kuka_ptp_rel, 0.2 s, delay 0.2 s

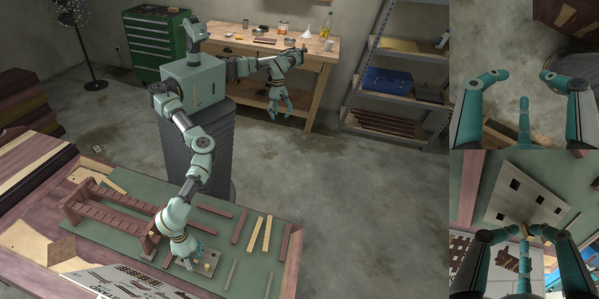R joints 83 3 99 64 -43 -96 -67, 585 -488 72, 22 9 -97, 88 41 24, 21, tips 0 -18 146, 16 9 146, -16 10 146. L joints 101 60 -80 138 -123 113 -56, 386 240 273, 26 -5 -97, -14 -99 2, 59, tips 0 37 146, 33 -19 147, -33 -19 147. Torso joints 333. Base. Camera 934 -697 969, -52 53 -67, 70 72 3

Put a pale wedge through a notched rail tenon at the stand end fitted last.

R: GRIP(6.4)
R: SET_thumb({thumb_x 0.0, thumb_y 2.0, thumb_z 0.0})
R: SET_index({index_x -3.1, index_y -2.7, index_z 0.1})
R: SET_middle({middle_x 2.6, middle_y -1.6, middle_z 0.1})
L: GRIP(59.7)
